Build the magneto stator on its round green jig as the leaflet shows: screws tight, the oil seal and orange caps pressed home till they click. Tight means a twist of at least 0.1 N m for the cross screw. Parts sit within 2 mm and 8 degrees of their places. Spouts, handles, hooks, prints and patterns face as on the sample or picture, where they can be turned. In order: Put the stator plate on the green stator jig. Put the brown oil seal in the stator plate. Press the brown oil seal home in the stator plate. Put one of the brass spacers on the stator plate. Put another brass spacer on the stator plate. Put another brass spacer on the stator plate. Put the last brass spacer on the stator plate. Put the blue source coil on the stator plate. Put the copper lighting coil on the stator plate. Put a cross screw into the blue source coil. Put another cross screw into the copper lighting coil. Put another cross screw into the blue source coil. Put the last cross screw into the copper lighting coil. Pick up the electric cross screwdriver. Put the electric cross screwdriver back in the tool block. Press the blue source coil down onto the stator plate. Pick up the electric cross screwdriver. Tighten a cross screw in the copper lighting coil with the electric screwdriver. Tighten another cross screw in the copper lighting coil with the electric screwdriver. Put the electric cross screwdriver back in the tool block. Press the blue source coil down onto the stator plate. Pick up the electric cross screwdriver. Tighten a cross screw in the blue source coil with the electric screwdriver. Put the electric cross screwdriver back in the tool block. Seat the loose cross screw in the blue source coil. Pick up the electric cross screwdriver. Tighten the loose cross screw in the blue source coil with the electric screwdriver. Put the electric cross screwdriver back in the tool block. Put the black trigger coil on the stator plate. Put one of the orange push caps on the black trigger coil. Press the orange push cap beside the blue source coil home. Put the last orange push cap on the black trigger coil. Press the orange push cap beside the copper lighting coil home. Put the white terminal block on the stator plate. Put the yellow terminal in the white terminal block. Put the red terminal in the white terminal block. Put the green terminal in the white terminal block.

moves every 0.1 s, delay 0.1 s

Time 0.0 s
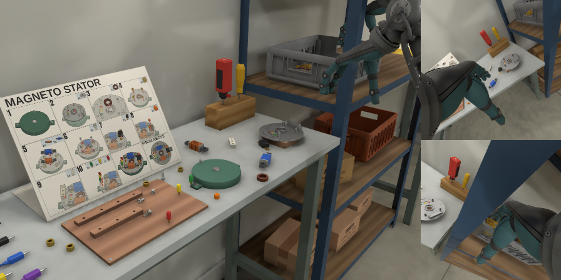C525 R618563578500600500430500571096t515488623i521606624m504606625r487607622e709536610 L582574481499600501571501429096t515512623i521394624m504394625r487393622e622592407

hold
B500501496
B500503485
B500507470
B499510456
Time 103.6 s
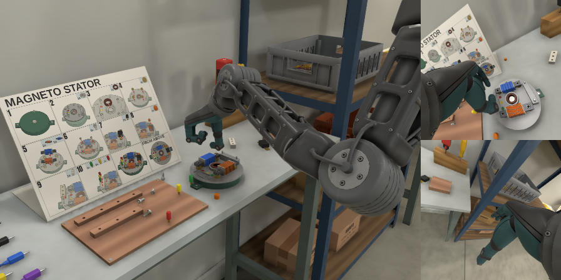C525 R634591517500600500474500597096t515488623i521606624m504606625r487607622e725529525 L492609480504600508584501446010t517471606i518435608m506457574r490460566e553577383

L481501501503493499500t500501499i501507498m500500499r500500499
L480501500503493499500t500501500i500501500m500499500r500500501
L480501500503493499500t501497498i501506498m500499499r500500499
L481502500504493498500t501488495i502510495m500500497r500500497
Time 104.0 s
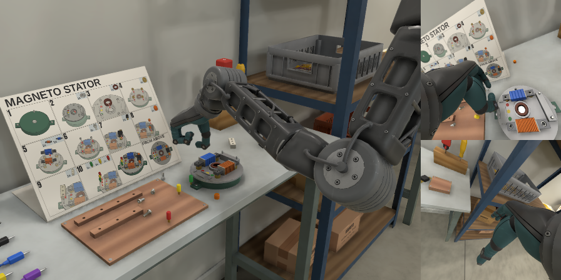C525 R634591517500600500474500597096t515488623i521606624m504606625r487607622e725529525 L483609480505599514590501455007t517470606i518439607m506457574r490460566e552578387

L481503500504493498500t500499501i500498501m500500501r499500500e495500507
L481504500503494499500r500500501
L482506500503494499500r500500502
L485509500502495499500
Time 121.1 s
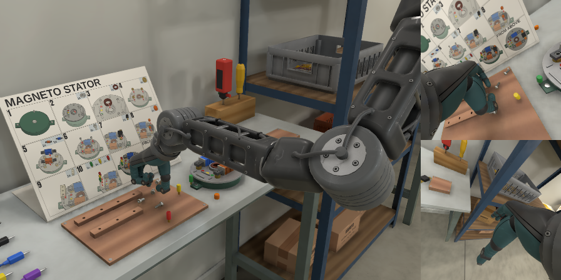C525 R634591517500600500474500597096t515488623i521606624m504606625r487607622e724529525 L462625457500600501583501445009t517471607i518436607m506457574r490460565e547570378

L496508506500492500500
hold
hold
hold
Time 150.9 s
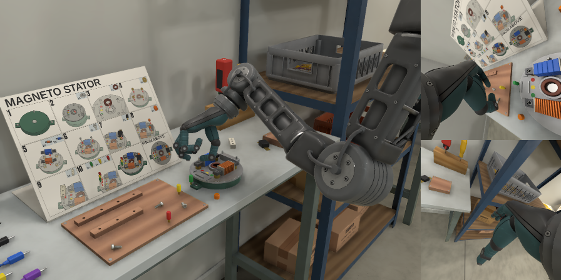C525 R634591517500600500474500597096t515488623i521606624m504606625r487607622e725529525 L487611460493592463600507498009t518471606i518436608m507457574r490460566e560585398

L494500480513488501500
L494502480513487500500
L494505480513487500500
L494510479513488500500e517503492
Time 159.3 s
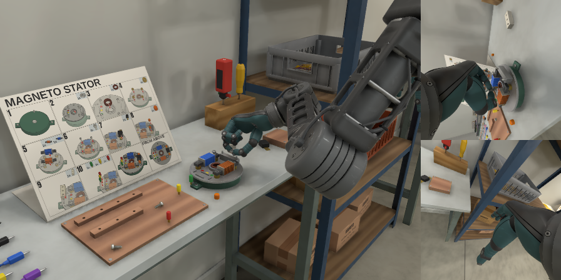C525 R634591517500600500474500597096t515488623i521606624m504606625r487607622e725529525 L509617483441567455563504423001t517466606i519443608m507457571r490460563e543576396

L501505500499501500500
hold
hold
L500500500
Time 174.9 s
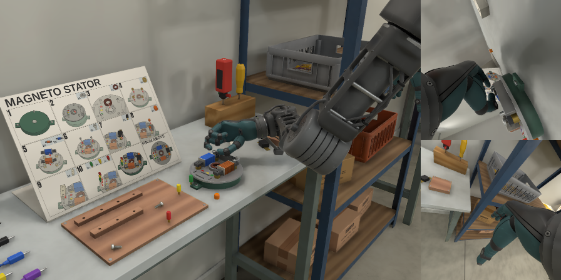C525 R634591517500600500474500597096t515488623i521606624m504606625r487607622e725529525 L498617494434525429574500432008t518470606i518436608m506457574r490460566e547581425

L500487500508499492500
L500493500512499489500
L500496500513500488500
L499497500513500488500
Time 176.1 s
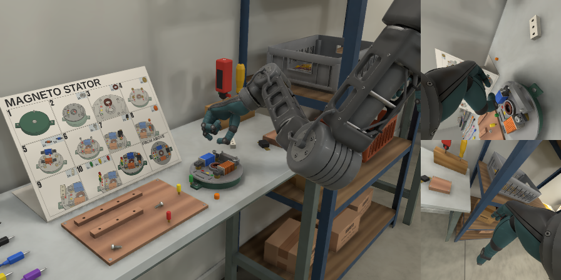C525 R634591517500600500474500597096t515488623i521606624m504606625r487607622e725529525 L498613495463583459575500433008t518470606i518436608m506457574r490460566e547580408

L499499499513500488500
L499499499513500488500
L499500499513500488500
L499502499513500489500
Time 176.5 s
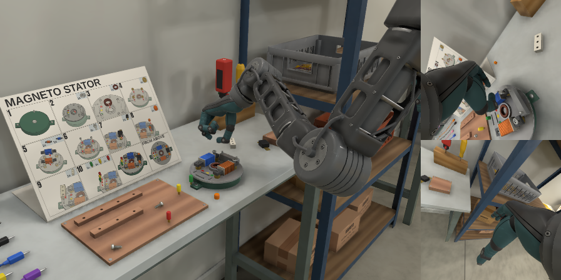C525 R634591517500600500474500597096t515488623i521606624m504606625r487607622e725529525 L499613495479595476575500433008t518470606i518436608m506457574r490460566e550581403

L499506499511500491500
L500513499507500494500
L500518499503500497500
L500516500
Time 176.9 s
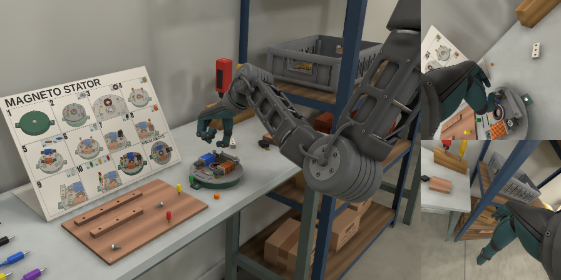C525 R634591517500600500474500597096t515488623i521606624m504606625r487607622e725529525 L499618495488599487575500433008t518470606i518436608m506457574r490460566e553582400

L500509500
hold
hold
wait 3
L500502500
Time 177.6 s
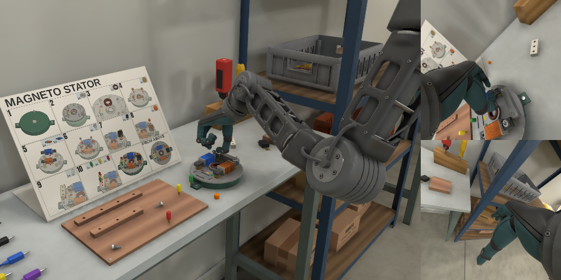C525 R634591517500600500474500597096t515488623i521606624m504606625r487607622e725529525 L499620495488598487575500433008t518470606i518436608m506457574r490460566e553583400

L500504500
L501506500
L501506500
L500504500
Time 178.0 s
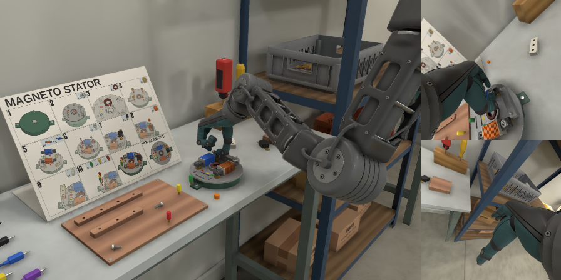C525 R634591517500600500474500597096t515488623i521606624m504606625r487607622e725529525 L499622495488598487575500434008t518470606i518436608m506457574r490460566e554583399

L500503500
hold
hold
hold
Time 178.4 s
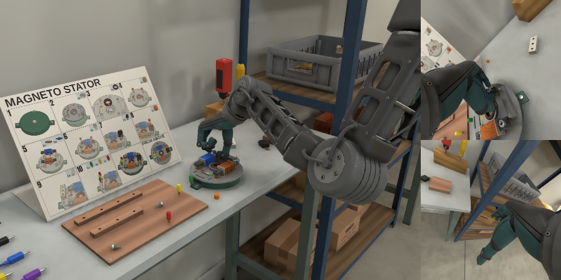C525 R634591517500600500474500597096t515488623i521606624m504606625r487607622e725529525 L499623495488598487575500433008t518470606i518436608m506457574r490460566e554583399

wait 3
Lt500495500i501505500
hold
Li501505500
Li500505500
Lt500501500i500505500
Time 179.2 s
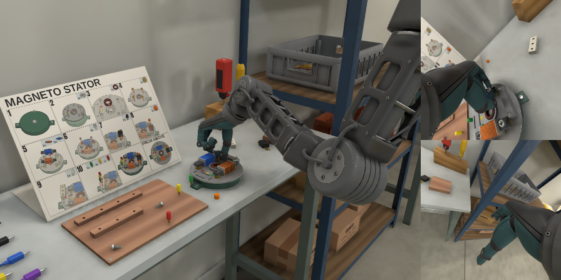C525 R634591517500600500474500597096t515488623i521606624m504606625r487607622e725529525 L499623495488598487575500433001t518465607i519441608m506456574r490460566e554583399

Lt500502499i500501499
Lt501498498i501503497m500500498r500500498
Lt500495497i501506496m500500497r500500497
Lt500494497m500500497
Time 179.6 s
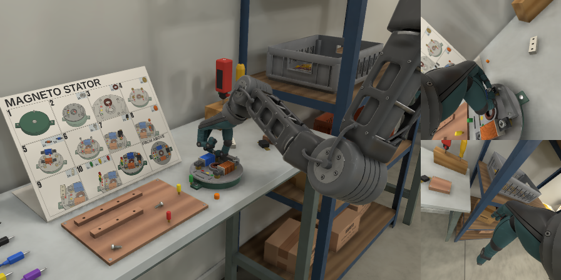C525 R634591517500600500474500597096t515488623i521606624m504606625r487607622e725529525 L499623495488598487575500433000t518465605i519443607m506456572r490460564e554583400

Lt500494497i501507497m500500497r500500497
Li501507497m500500497r500500497
Lt501494498m500500497
Lm500500497r500500497
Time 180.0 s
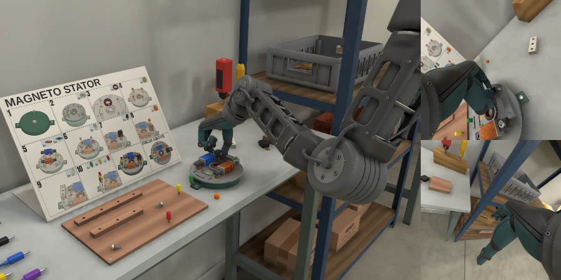C525 R634591517500600500474500597096t515488623i521606624m504606625r487607622e725529525 L499623495488598487575500433000t518464605i519444607m506456569r490460561e554583400

Lm500500497
Lm500500497r500499497
hold
Lm500500497
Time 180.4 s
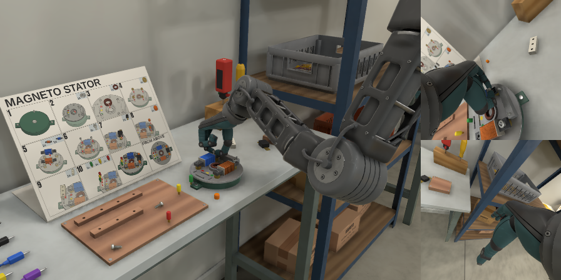C525 R634591517500600500474500597096t515488623i521606624m504606625r487607622e725529525 L499623495488598487575500433000t518464605i519444607m506456565r490459557e554583400

Lm500499498r500499499
hold
hold
Lr500499499
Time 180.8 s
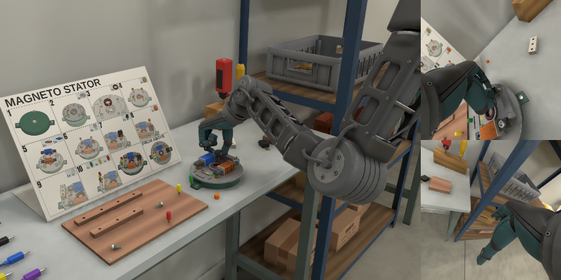C525 R634591517500600500474500597096t515488623i521606624m504606625r487607622e725529525 L499623495488598487575500433000t518464605i519444607m506455563r490458556e554583400

hold
hold
hold
L500499499
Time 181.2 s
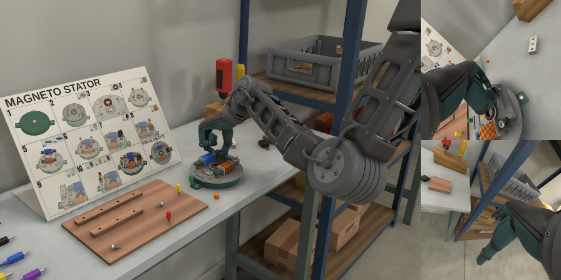C525 R634591517500600500474500597096t515488623i521606624m504606625r487607622e725529525 L499623495488598487575500433000t518464605i519444607m506455563r490457556e554583400

hold
L500499499
L500498499
hold
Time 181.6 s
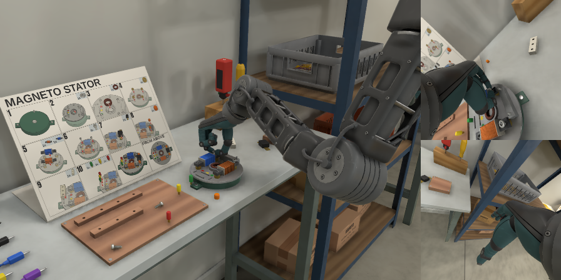C525 R634591517500600500474500597096t515488623i521606624m504606625r487607622e725529525 L499622495488598487575500434000t518464606i519444608m506455563r490457556e554583400

L499498499
L499497499
hold
hold
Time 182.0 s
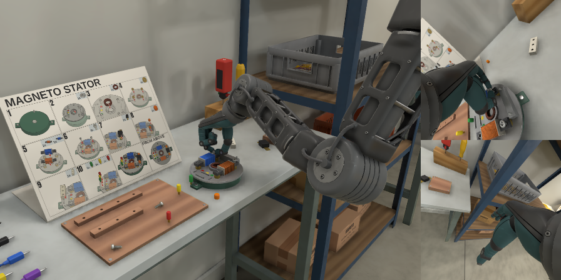C525 R634591517500600500474500597096t515488623i521606624m504606625r487607622e725529525 L499622495488598487575500434000t518464606i519444607m506455563r490457556e554583400

Lt500493497i501507497
hold
hold
Lt500494497
Li502508495
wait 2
L501500499i501508496
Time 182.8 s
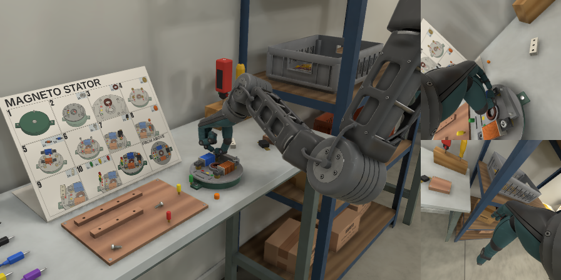C525 R634591517500600500474500597096t515488623i521606624m504606625r487607622e725529525 L499622495488598487575500434000t518464605i519444608m506455563r490457556e554583400

L501499500t500495498
L500498500t501494498
L500498499t501492496i501510494
L500498499t501490495i502511493
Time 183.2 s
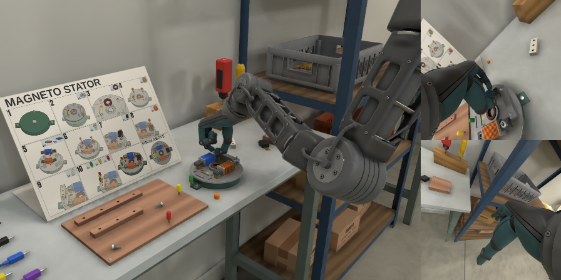C525 R634591517500600500474500597096t515488623i521606624m504606625r487607622e725529525 L499621495488598487575500434000t518464606i519444608m506455563r490457556e554583400

L500497499t501489494i503512492
Lt501488493i503514491
L500498500t501487492i503515490
Lt502486492
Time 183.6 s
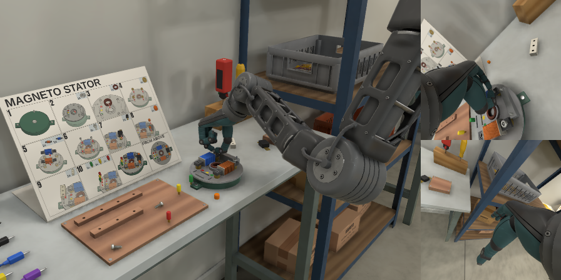C525 R634591517500600500474500597096t515488623i521606624m504606625r487607622e725529525 L499621495488598487575500434000t518463606i519444608m506455563r490457556e554583399

Li503515490
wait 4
Lr499501505
hold
Lr500501505
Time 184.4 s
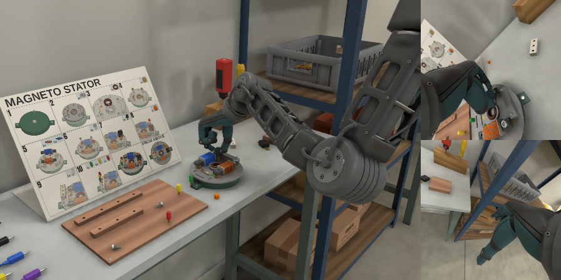C525 R634591517500600500474500597096t515488623i521606624m504606625r487607622e725529525 L499621495488598487575500433000t518463606i519445608m506455563r489458559e554583400

Lr500500505
Lr500500506
Lr500500506
Lr500499506
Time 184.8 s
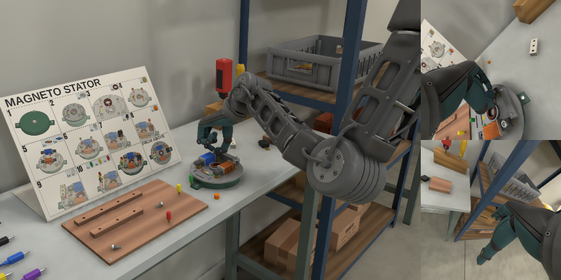C525 R634591517500600500474500597096t515488623i521606624m504606625r487607622e725529525 L499621495488598487575500433000t518463606i519445608m506455563r489458566e554583400

Lr500499506
hold
hold
Lr500503501
Lr499498506
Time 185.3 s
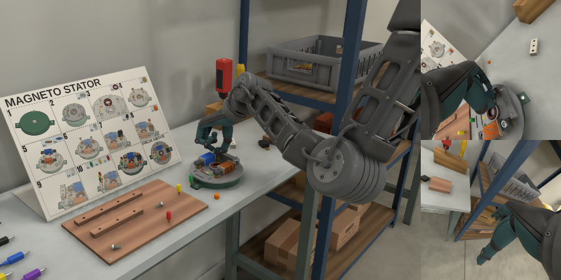C525 R634591517500600500474500597096t515488623i521606624m504606625r487607622e725529525 L499621495488598487575500433000t518463606i519445608m506455563r489458572e554583400

Lr499498506
Lr499498506
Lr500497506
Lr500497506
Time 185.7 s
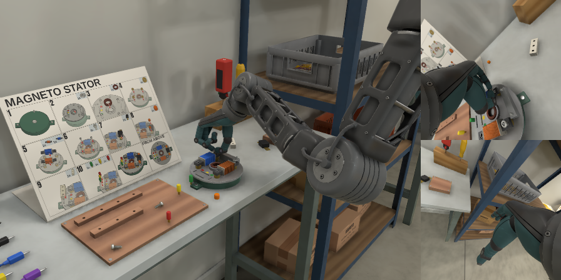C525 R634591517500600500474500597096t515488623i521606624m504606625r487607622e725529525 L499621495488598487575500433000t518463606i519445608m506455563r488456580e554583400

Lr500496506
Lr500496506
hold
hold
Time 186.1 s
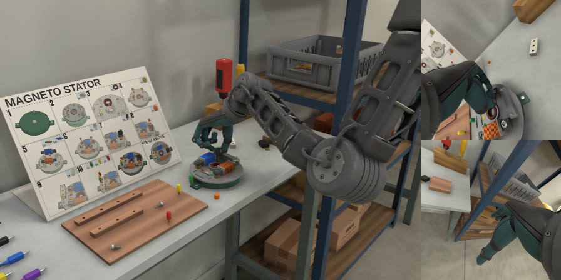C525 R634591517500600500474500597096t515488623i521606624m504606625r487607622e725529525 L499621495488598487575500433000t518463606i519445608m506455563r489451588e554583400

L500499500501496499500
L500499500503492498500
L500500500504491497500
L500500500503491497500
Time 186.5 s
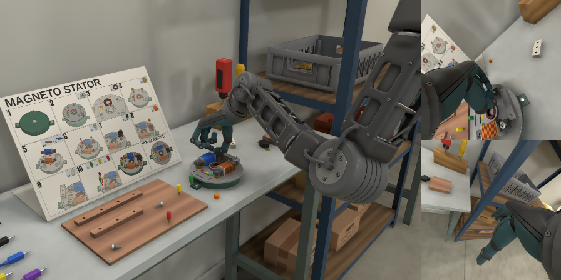C525 R634591517500600500474500597096t515488623i521606624m504606625r487607622e725529525 L499621495492599490580500440000t517463606i519445608m506455563r489451588e556584401

L500499500503491498500
L500499500504491498500
L500499500504491498500
L500499499503491498500
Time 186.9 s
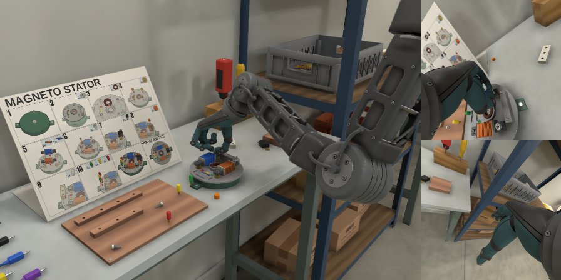C525 R634591517500600500474500597096t515488623i521606624m504606625r487607622e725529525 L499621495497600494587500451000t516463606i519445608m506455563r489451588e559586403

L500500499503491499500
L500500499503492499500
L500500499502494499500
hold
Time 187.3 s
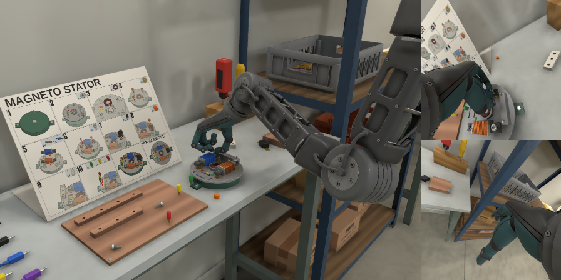C525 R634591517500600500474500597096t515488623i521606624m504606625r487607622e725529525 L499621495499600498592500461000t516463606i519445608m506455563r489451588e562587405

hold
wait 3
Li502513492r501505500
Lr498496505
Lr498495506
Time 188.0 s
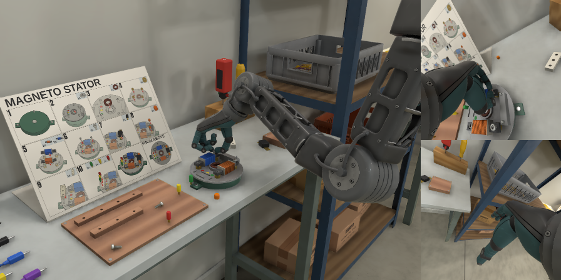C525 R634591517500600500474500597096t515488623i521606624m504606625r487607622e725529525 L499621495499600498592500462000t516463606i520445608m506455563r489452590e562587405

L500499500t503490494i501512492r499495506
Lr499494505
Lr499493505
Lr500493505
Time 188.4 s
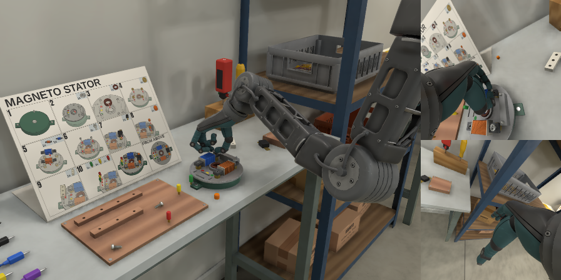C525 R634591517500600500474500597096t515488623i521606624m504606625r487607622e725529525 L499621495499600498592500462000t515464606i519445608m506455563r487443597e562587405

Lr500493505
Lr501494504
hold
hold
